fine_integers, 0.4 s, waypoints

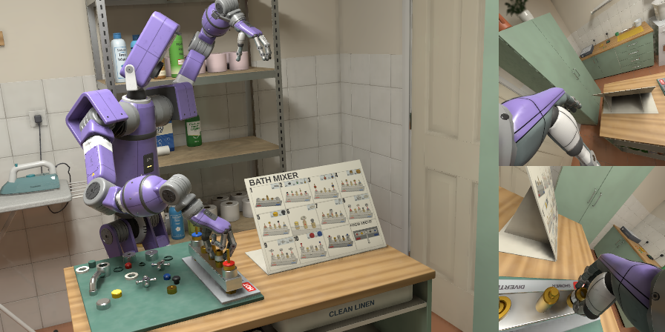R 578 -302 109, 0 0 -100, 91 40 0, 21, tips 14 27 124, 24 63 125, 7 63 125, -10 42 56. L 349 279 616, 0 0 -100, -100 0 0, 96, tips 15 12 123, 21 -106 124, 4 -106 125, -13 -107 122. Base. Camera 1443 -1408 704, -54 80 -24, 84 54 -7
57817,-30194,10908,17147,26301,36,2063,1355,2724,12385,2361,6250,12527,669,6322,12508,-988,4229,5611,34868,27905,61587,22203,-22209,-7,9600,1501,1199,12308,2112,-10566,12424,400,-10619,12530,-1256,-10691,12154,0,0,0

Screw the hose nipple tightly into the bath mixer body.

57822,-30192,11193,17360,26153,-12,572,1756,3822,12187,2267,5713,12367,571,5733,12319,-988,4329,5611,34843,27918,61611,22207,-22213,0,9600,1500,1199,12308,2112,-10565,12424,401,-10619,12530,-1256,-10691,12154,-11,-6,0
